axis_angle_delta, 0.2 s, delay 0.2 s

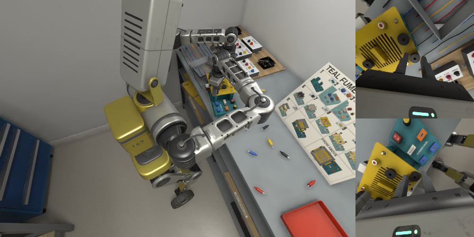R 406 53 955, 0 0 -100, -88 -47 0, 35. L 548 159 955, 0 0 -100, 88 47 0, 33. Base. Camera -21 -414 1640, 20 52 -83, 86 -49 -10

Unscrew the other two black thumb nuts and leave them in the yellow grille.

right position: 0.0 0.0 0.0; rotation: 0.00 0.00 -1.00 46.5; gripper: 4.0
left position: 0.0 0.0 0.0; rotation: 0.00 0.00 -1.00 46.5; gripper: 4.0
base: 0.0 0.0 0.0
